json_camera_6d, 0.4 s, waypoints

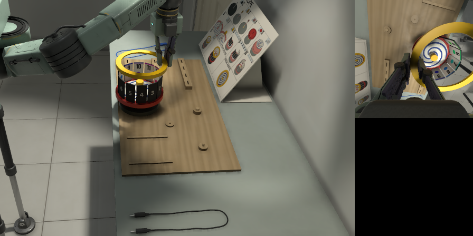R -42 -183 1265, -8 79 61, -93 15 -32, 15. Base. Camera 826, 9 -78 -61
{"arm": {"position": [-0.042, -0.183, 1.265], "rotation": [0.347, 0.598, -0.723, -0.934, 0.152, -0.323], "gripper": 0.015}, "base": [0.000, 0.000, 0.000]}

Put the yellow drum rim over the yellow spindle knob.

{"arm": {"position": [-0.046, -0.189, 1.284], "rotation": [0.346, 0.603, -0.719, -0.934, 0.152, -0.322], "gripper": 0.008}, "base": [0.000, 0.000, 0.000]}
